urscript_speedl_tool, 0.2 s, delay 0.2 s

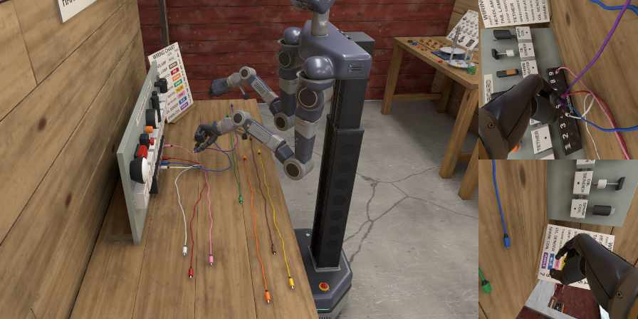R -131 762 1892, -37 64 67, -87 0 -49, 12, tips 15 28 125, 16 66 126, 6 44 74, -10 40 66, -21 39 59. L -178 810 1420, -64 64 -42, 55 0 -84, 1, tips 16 -34 124, 16 -56 125, 7 -45 63, -10 -42 56, -22 -42 51. Base. Camera 1733, 0 52 85, 100 0 0

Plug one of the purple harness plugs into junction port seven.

speedl(in_tool([0.000, 0.000, 0.000, 0.00, 0.00, 0.00]), a=5) # right
rq_move(222) # right
set_thumb([0.000, 0.000, 0.000]) # right
set_index([0.000, 0.000, 0.000]) # right
set_middle([0.000, 0.000, 0.000]) # right
set_ring([0.000, 0.000, 0.000]) # right
set_little([0.000, 0.000, 0.000]) # right
speedl(in_tool([-0.058, -0.116, 0.100, 0.53, -0.04, 0.44]), a=5) # left
rq_move(254) # left
set_thumb([0.000, 0.000, 0.000]) # left
set_index([0.000, 0.000, 0.000]) # left
set_middle([0.000, 0.000, 0.000]) # left
set_ring([0.000, 0.000, 0.000]) # left
set_little([0.000, 0.000, 0.000]) # left
set_base([0.000, 0.000, 0.00])
